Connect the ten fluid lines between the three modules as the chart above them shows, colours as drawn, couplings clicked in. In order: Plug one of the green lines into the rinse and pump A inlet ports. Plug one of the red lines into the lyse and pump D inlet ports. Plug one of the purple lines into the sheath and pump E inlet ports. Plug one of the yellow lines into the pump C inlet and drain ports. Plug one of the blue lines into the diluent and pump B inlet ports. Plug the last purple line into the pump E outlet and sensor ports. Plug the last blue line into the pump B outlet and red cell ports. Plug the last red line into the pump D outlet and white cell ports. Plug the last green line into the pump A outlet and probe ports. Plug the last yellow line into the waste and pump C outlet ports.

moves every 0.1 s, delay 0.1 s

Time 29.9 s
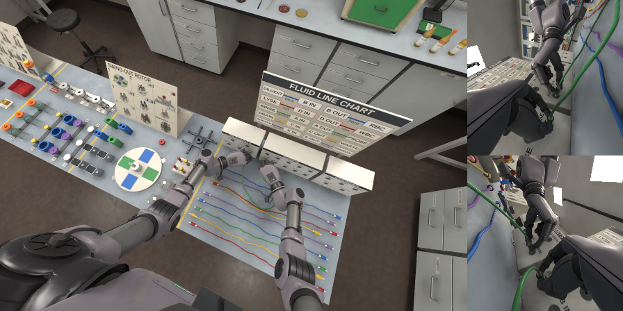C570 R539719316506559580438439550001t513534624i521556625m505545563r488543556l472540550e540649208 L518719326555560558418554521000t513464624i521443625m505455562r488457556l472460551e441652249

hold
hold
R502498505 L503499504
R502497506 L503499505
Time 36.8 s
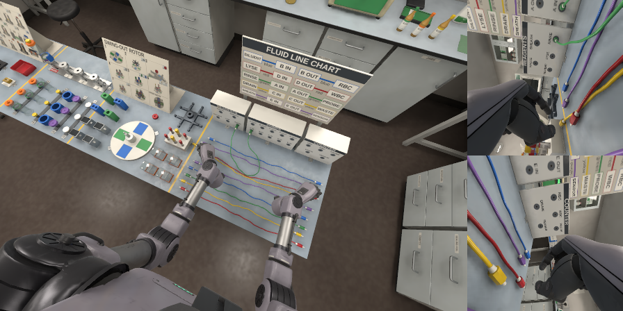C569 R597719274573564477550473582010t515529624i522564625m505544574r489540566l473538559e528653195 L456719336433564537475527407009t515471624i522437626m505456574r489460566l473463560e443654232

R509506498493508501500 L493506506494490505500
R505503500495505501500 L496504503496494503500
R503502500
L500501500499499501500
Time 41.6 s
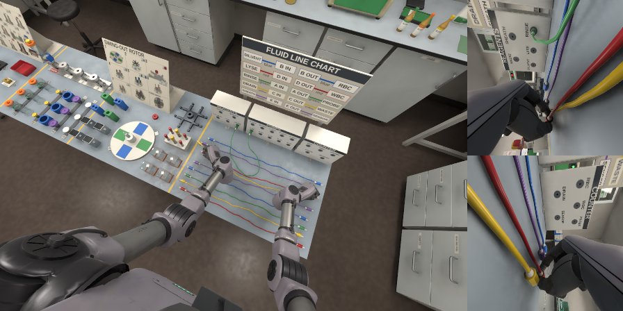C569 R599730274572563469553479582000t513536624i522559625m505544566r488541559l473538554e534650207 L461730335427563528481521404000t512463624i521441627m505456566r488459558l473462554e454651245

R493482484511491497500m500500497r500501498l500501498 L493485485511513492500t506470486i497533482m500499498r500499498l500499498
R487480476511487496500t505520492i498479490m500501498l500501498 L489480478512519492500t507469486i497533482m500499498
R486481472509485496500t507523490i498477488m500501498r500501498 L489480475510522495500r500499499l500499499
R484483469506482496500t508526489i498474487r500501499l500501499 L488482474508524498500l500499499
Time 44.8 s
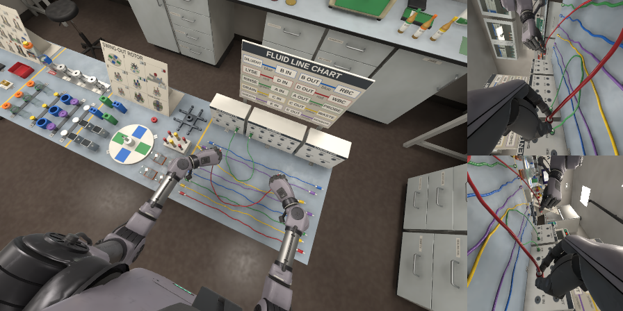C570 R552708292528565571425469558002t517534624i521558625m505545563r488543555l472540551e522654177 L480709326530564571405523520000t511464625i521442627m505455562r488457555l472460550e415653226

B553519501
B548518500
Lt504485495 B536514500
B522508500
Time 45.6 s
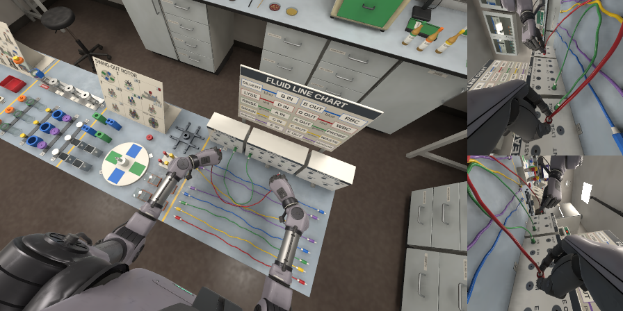C569 R552709292528565571425469558002t514535624i521558625m505545563r488543556l472540551e522654180 L480709327530564571405523520000t509463624i521443626m505455562r488457555l472460550e415653229

hold
Lt504485495
hold
L500500500
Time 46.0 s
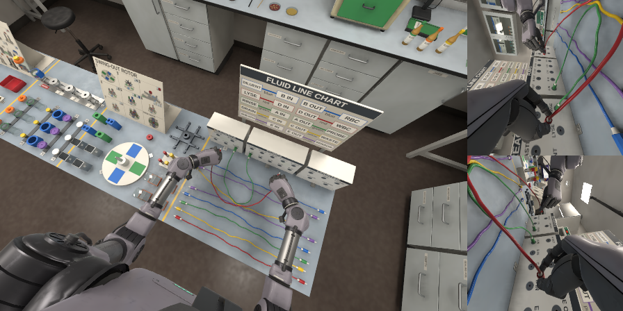C569 R552708293528565571425469558002t514535624i521558625m505545563r488543556l472540551e522654179 L480708327530564571405523520000t508463624i521443626m505455562r488457555l472460550e415653229

hold
hold
hold
hold
R500502501 L501502501501499500500
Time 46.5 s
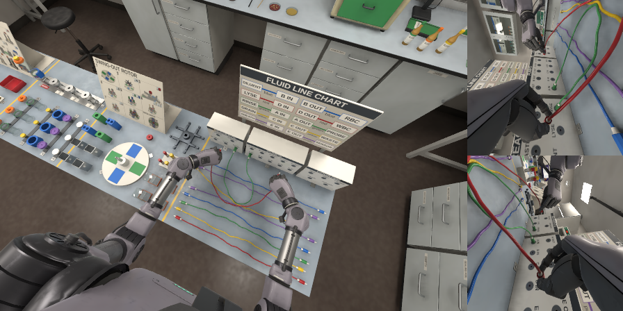C569 R552708293528565571425469558002t514535624i521558625m505545563r488543556l472540551e522654179 L480709327530564571405523520000t507463623i521443626m505455562r488457555l472460550e415653229

R501512508499499500500t503512497i499489496 L504512505504494498500t505487496i499514494
R503523516499498500500t503511497i499490496 L507522509507489497500t505488497i499513495
R504522519t503510497 L508523511507488498500t505489497
R504516517t503512496i499488495 L507518511506491498500t506487496i499514494m500500501
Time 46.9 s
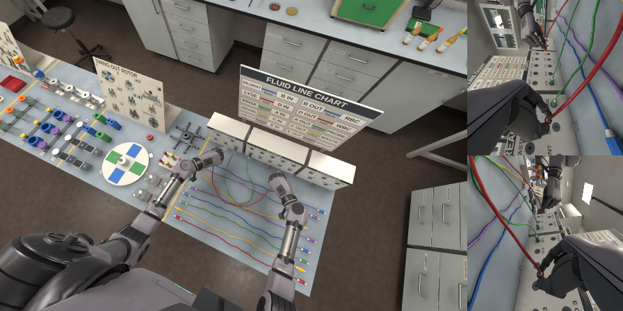C569 R553715297527565571424469557002t514535624i521558625m505545563r488543556l472540551e526654184 L481714330524558578404525511000t507463623i521443626m505455562r488457555l472460550e418654229

R503510513t503514495i499486495 L505512511504495499500t506485495i499516493
R503506509t502512496i499489496 L504508510t506483494i498518492
R503503506t502509497i499491497 L504505508t506481493i498520491
R503502505 L503503506t506488497i499513495m500500499
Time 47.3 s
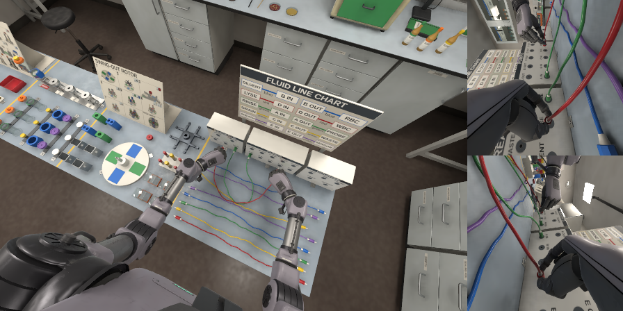C569 R554719302527565571424469557001t514535624i521559625m505545563r488543556l472540551e531654191 L484719334519554582404526506000t506462623i521444626m505455563r488457555l472460550e423654233

R502501504 L502502505t506491498i499511496
R501501502i499491497 L502502504
L501501503
R500500501 Li499511496
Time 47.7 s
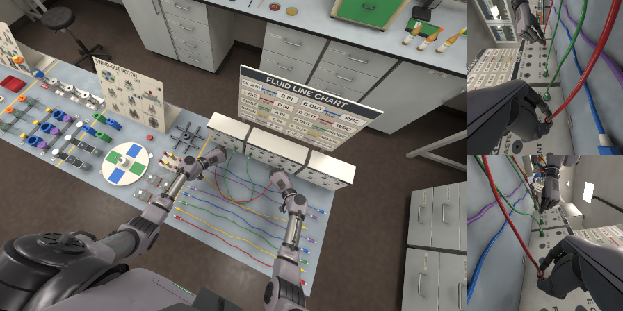C569 R555719303527565571424469557002t514535624i521559625m505545563r488543556l472540551e532654193 L485720336520554582404526506000t507463623i521443626m505455562r488457555l472460550e424654236

hold
hold
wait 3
R500500499 L500500499
hold
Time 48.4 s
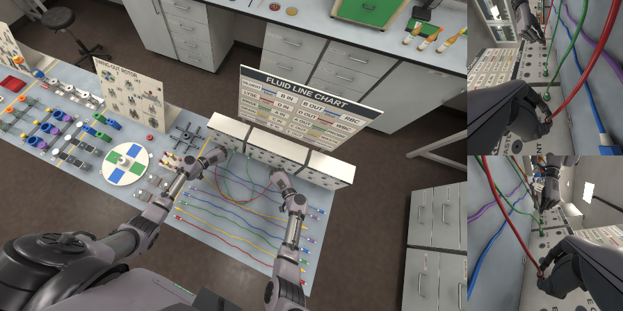C569 R555719304527565571424469557002t514535624i521559625m505545563r488543556l472540551e532654193 L485720336520554582403525506000t507463623i521443626m505455562r488457555l472460550e425654237

hold
hold
R502500502500498501500
R503500503501497500500
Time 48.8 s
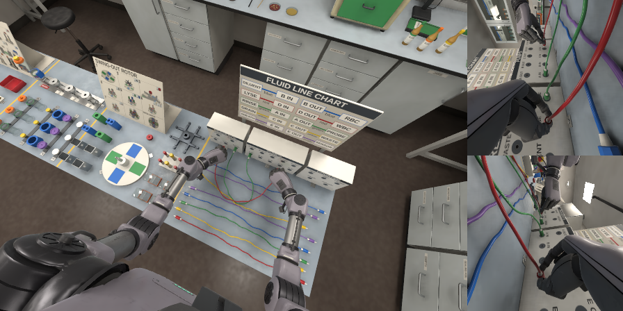C569 R555719303527565571424469557002t514535624i521559625m505545563r488543556l472540551e532654193 L485720336520554582403525506000t507463623i521443626m505455562r488457555l472460550e424654237

R504500505 L501500500
R502501505
R502500505
R502499504t502508498
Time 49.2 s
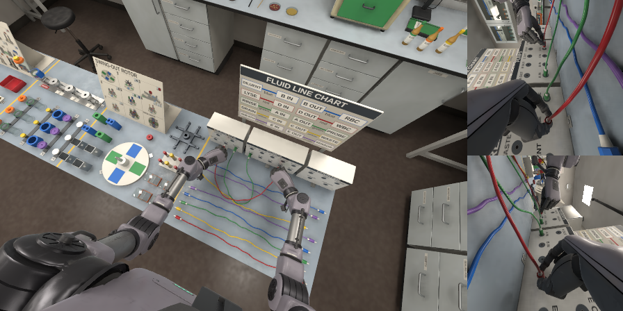C569 R556719305525565572422469555002t514535624i521559625m505545563r488543556l472540551e535653195 L485720336520554582403525506000t507463623i521443626m505455562r488457555l472460550e425654237

R502499504t502510497i499489496
R502499504t502512496i499487494
R502498504t502515495i499485494
R502498505t503517494i499484493
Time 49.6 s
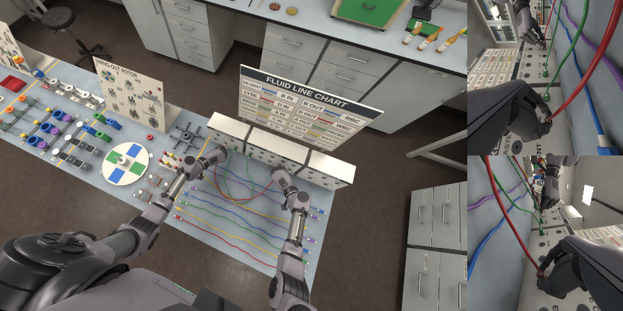C569 R556719306525565572422469555002t514535624i521558625m505545563r488543556l472540551e535653196 L485720336520554582403525506000t507463623i521443626m505455562r488457555l472460550e425654237

Rt503519493i499482492
Rt503520493
hold
hold
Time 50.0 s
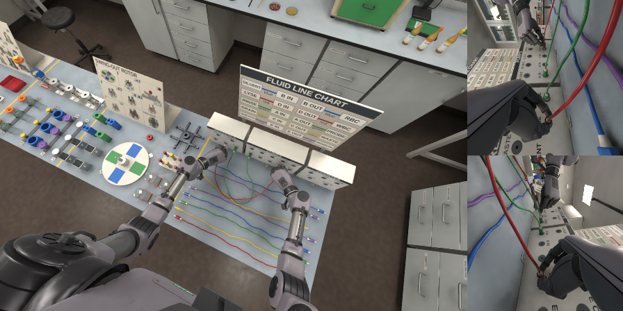C569 R557719306525565572422469555001t513535624i521558625m505545563r488543556l472540551e536653196 L485720336520554582403525506000t507463623i521443626m505455562r488457555l472460550e425654237

R501499504
R501499506t505526489i498475488
R502498507t506528488i498474486
R503497509i498474486
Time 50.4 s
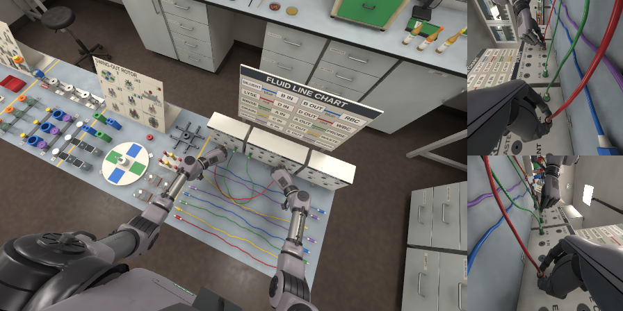C569 R557719306525565572422469555001t513535624i521557625m505545563r488543556l472540551e536653197 L485720336520555582403525506000t507463623i521443626m505455562r488457555l472460550e425654237

R503496510t506529487
R504495512
R504494513501500500500
R505494514
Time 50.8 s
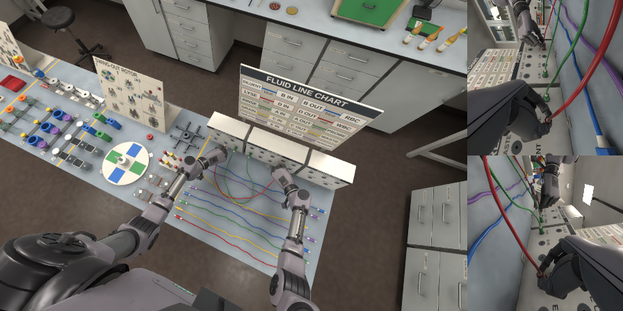C570 R557719307525566571422469555000t513536624i521557624m505545563r488543556l472540551e536653198 L484720335520555581403525506000t507463623i521443626m505455562r488457555l472460550e425654237

hold
hold
hold
R503497506501500500500t503519493i498482492
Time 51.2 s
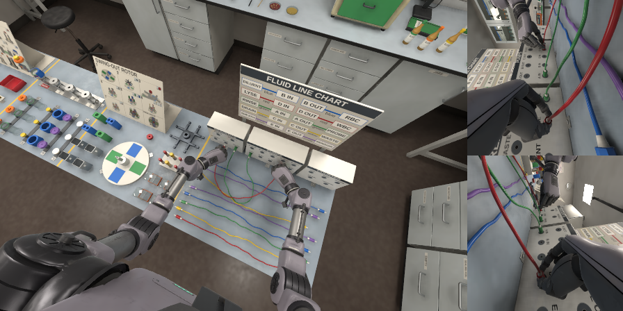C570 R557719308524566571423469555000t513536624i521557624m505545563r488543556l472540551e537652199 L484720335520555581403525506000t507463623i521443626m505455562r488457555l472460550e425654237

R501499502500499501500t501505499i500496499
R500498499t500499500i500501500
R499497497500500500500
Rt500499499i500500499
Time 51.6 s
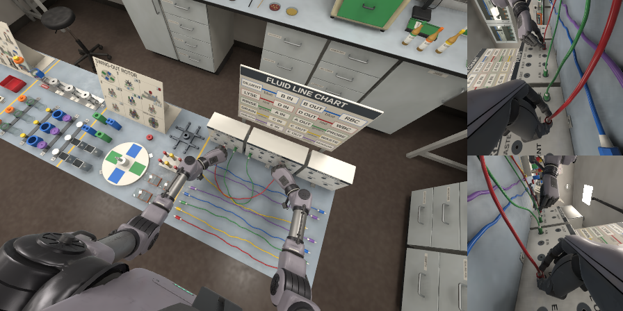C569 R557719307524566571423468555003t513534624i522559625m505545563r488543556l472540551e536653197 L485720336520554582403525506000t507463623i521443626m505455562r488457555l472460550e425654237

Rt500499500
R500500499t500496500i500503500
Ri500504500
R500498498i500503500m500500501 L499501499499500500500
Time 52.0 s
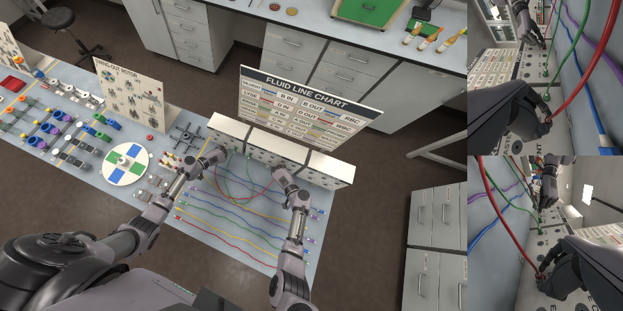C569 R557719307524566571423469555007t513531624i522561624m505545563r488543556l472540551e536653197 L485720336520554582403525506000t507463623i521443626m505455562r488457555l472460550e425654237

R497491489t501497500m500499505r500498505l500499504 L496504495497498502500
R495483479t502498501i500501501m500498507r500497506l501497505 L493508490495497503500
R499480470i500502501m500498508r500498508l501498506 L492511487494497504500t505488497m500500501
R505479471m500500506l500499505 L492511489495497504500t505490497i499510496
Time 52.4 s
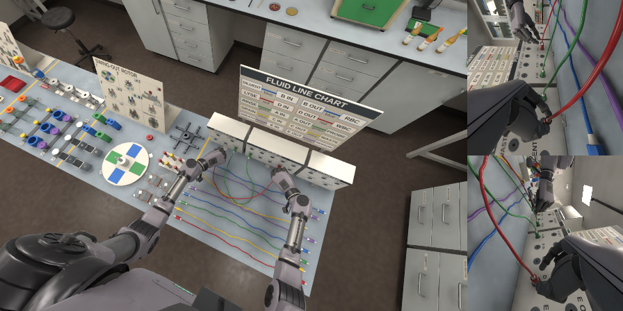C569 R556714301524566571423469555010t514529624i522563625m505543568r489540561l473538555e532654191 L482722333516559579403523503000t507463623i521443626m505455562r488457555l472460550e425654234

R509482474m500501504r500500504 L495512493497498502500t505488497i499511496
R509487479m500501503l500500502 L496513495t505490497i499510496
R507491486 L497510498500499500500
R505494491 L499508499
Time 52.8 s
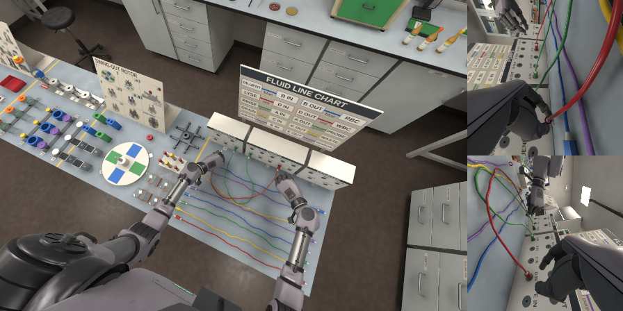C569 R559707291524566571422469555011t515528625i522564625m505544574r489540566l473538559e530655179 L480728330513562577402520500000t507463623i521443626m505455563r488457555l472460550e425654232

L500506499
L500504500t504493498i500508497
Lt501497499i500503499
Lt500501500i500499500
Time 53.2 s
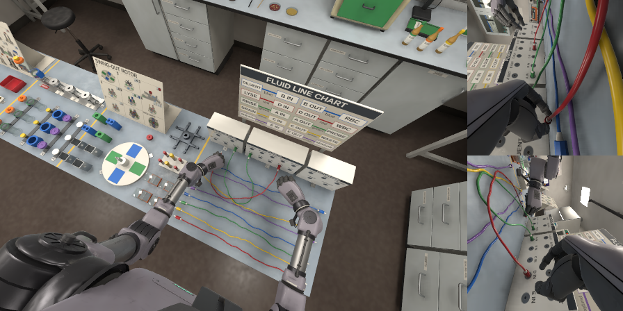C569 R559706289524566571423469555011t515528625i522564625m505544574r489540566l473538559e531655176 L480730330512562577402520499000t507463623i521443626m505455563r488457555l472460550e425654233

hold
Lt500501500i500499500
Li500499500
Lt500503500i500497500
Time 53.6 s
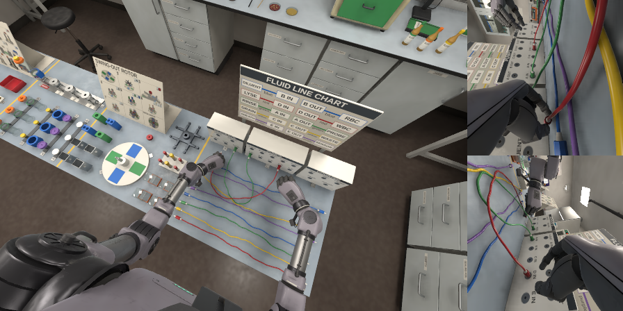C569 R559706289524566571423469555011t515528625i522564625m505544574r489540566l473538559e531655176 L480730330512562577402520499002t506465623i521441626m505455563r488457555l472460550e425654233

Lt503507500i500494499m500501503r500501503l500501503
Lt506508501i501494500m500500506r500501505l501502505
Lt506505501m500500506r500501505l501503506
Lt505502501i500498500m500500506r500501505l500502505
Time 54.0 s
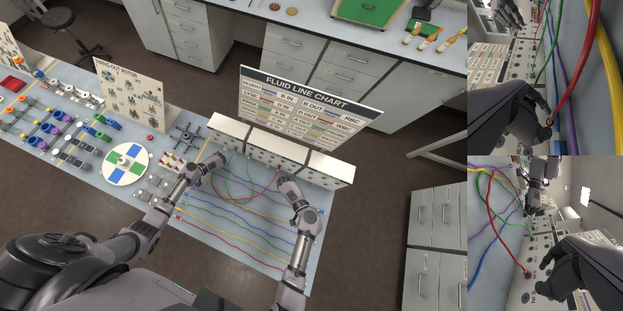C569 R559706289524566571423469555011t515528625i522564625m505544574r489540566l473538559e531655176 L480730330512562577402520499012t511472624i522435626m505456568r488458560l473462555e425654233

Lt503500500m500501505r500501505l500500504
Lt502500500m500501504r500501504l500500503
Lm500500503r500501503
L500499500t501500500r500501502l500500501
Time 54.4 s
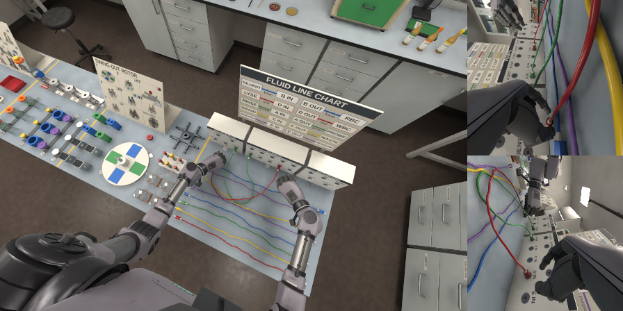C569 R559706289524566571423469555011t515528625i522564625m505544574r489540566l473538559e531655176 L480730330512562577402520499012t514473624i522434626m505457573r489459564l473462559e425654233

L500493500t502500500m500500501
L500487500t501498500i500502500
L500483500t501496499i500503499
L500482500t500491498i499509498m500500498r500500498l500500498
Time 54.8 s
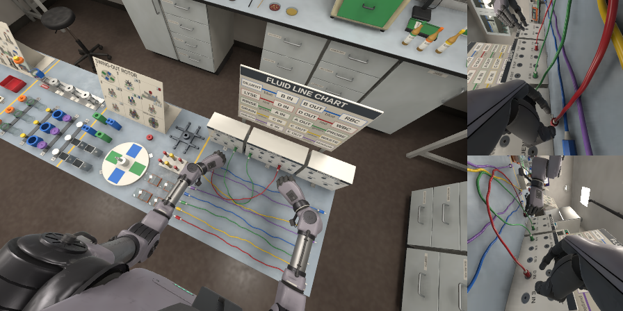C569 R559706289524566571423469555011t515528625i522564625m505544574r489540566l473538559e531655176 L480725330512563577402520499010t515471624i522436625m505456574r489460566l473462560e425654230

L500486500t500499500i500501500m500500499r500500501l500500499
L500490500t500495499i500505499m500500499r500500499
Lt499504501i500496501m500500501r500500501l500500501
L500498500
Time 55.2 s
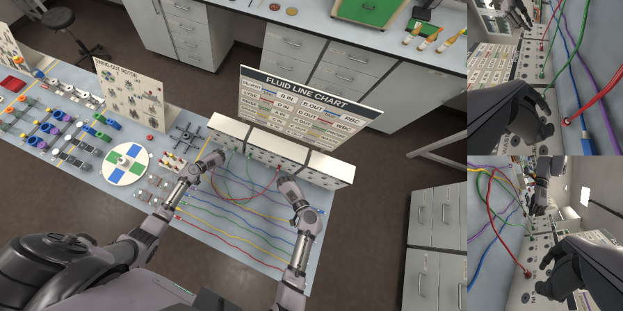C569 R559706289524566571423469555011t515528625i522564625m505544574r489540566l473538559e531655176 L480721330512563577402520499003t515467623i522440624m505456573r489460565l473462559e425655227

hold
hold
Lt500501500
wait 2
L498507501499506501500
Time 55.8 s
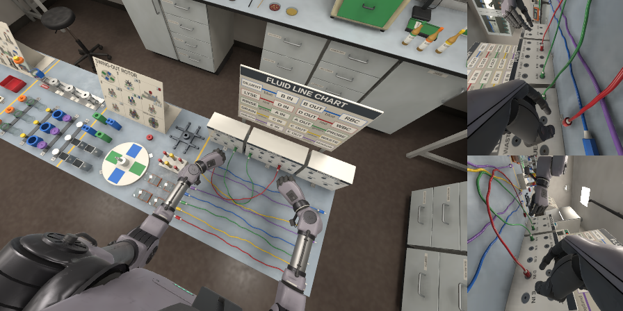C569 R559706289524566571423469555011t515528625i522564625m505544574r489540566l473538559e531655176 L480721330512562577402520499009t515471624i522437625m505456574r489460566l473462559e425655227

L496513502499511501500
L495514503500512500500
L497512502500509500500
L499511501500505500500
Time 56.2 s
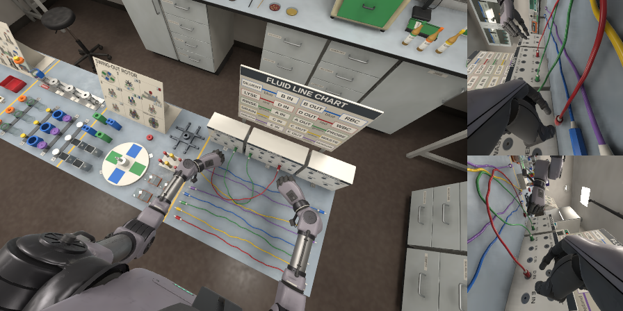C569 R559706289524566571423469555011t515528625i522564625m505544574r489540566l473538559e531655176 L479726330522563574403519513009t515471624i522436625m505456574r489460566l473462559e421654236

L499510501
L500508500
L500505500
L500503500
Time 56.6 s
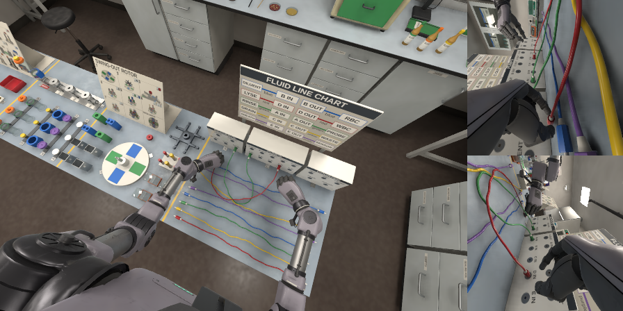C569 R559706289524566571423469555011t515528625i522564625m505544574r489540566l473538559e531655176 L479729331524563574403520514009t515471624i522436625m505456574r489460566l473462559e422653239

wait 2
Lt500499500i500501500
Lt501496500i500504500
Lt500496500
Lt500496500i499504500
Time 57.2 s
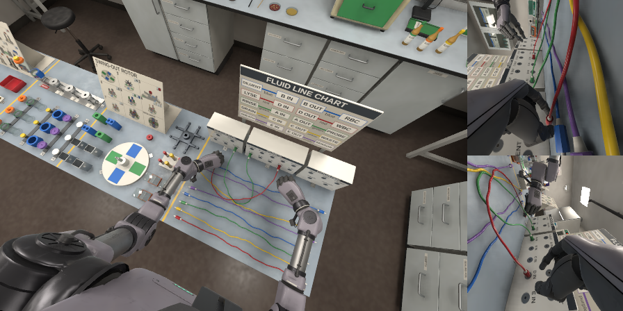C569 R559706289524566571423469555011t515528625i522564625m505544574r489540566l473538559e531655176 L479730331524563574403520514006t515469624i522439625m505456574r489460566l473462559e422653239

Lt500497500i500504500
Lt500501500i500501500
Lt501495499i500505498m500500499r500500499
Lt501490497i499510496m500500497r500500497l500500498
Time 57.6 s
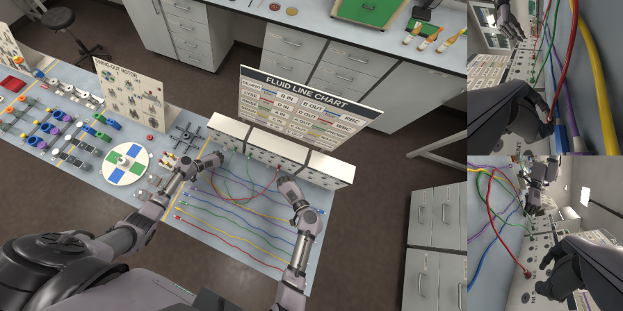C569 R559706289524566571423469555011t515528625i522564625m505544574r489540566l473538559e531655176 L479730331524563574403520514004t515467624i522440626m505456574r489460566l473462559e422653239

Lt502486496i499513495
Lm500500497r500500497l500500497
Lt502487496i499513495m500500497r500500497
Lm500500497l500500498
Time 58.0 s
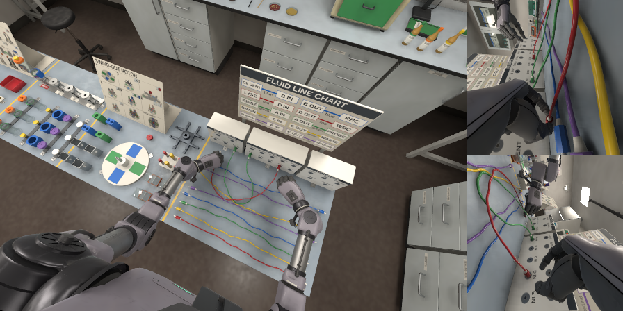C569 R559706289524566571423469555011t515528625i522564625m505544574r489540566l473538559e531655176 L479730331524563574403520514002t514466624i521442625m505456570r489460562l473462557e422653239

Lt503487496m500500497r500500497l500500498
L500498500500501500500t504484495i499515494m500500497r500499497l500500498
L502492500501503499500t504479492i498521491m500500497l500499498
L505484500502505497500t504478491i498522490m500500497r500499498l500499498
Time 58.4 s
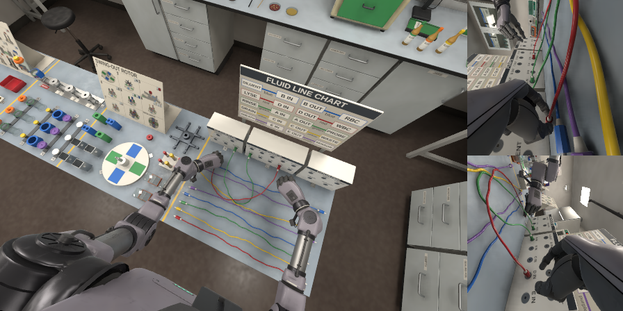C569 R559706289524566571423469555011t515528625i522564625m505544574r489540566l473538559e531655176 L479729331525563574403520515001t514465624i521442625m505456567r488459559l473462554e421653239

L506480502502507496500t505477491m500500497r500499498l500499498
L506482504502508497500m500499498l500499498
L506486507i498522489r500499499
L507491508500502499500
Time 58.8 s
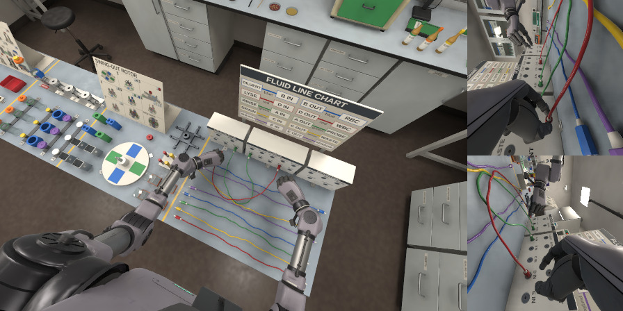C569 R559706289524566571423469555011t515528625i522564625m505544574r489540566l473538559e531655176 L481722331533560573406523524000t512464623i521442625m505456564r488458557l473461552e420653240

L506495508500501499500
L504497507
L502499505
L502500504
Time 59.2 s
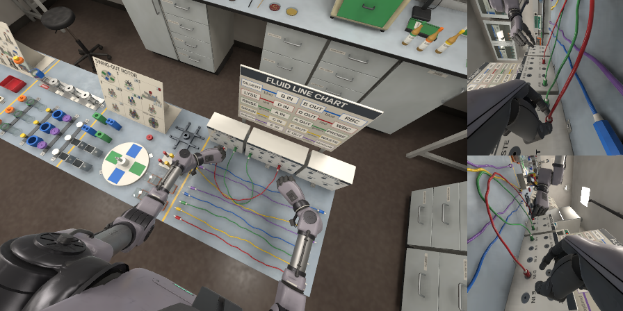C569 R559706289524566571423469555011t515528625i522564625m505544574r489540566l473538559e531655176 L484719334536559573407524526000t512464624i521443625m505455563r488457556l472461551e421652243

Lt508478491m500500499l500499499
L501500502
hold
hold
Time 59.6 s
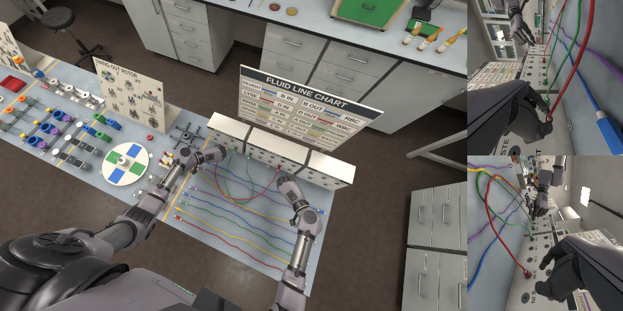C569 R559706289524566571423469555011t515528625i522564625m505544574r489540566l473538559e531655176 L484719336536559572407524526001t513465624i521442625m505455563r488457556l472460551e422652244

hold
hold
hold
L501500503500499500500
L503500506499498500500
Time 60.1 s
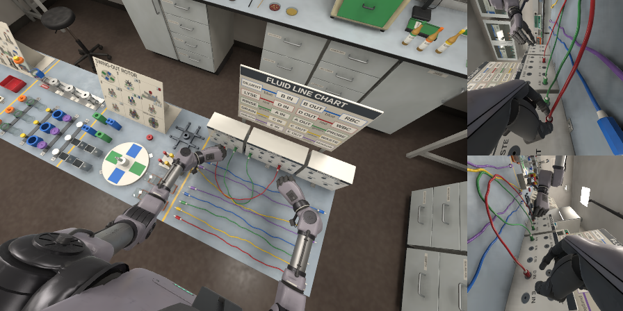C569 R559706289524566571423469555011t515528625i522564625m505544574r489540566l473538559e531655176 L484719336535559573407524526001t514464624i521442625m505455562r488457556l472460551e422652244

L503500507499498500500
L503500506
L501500504
hold
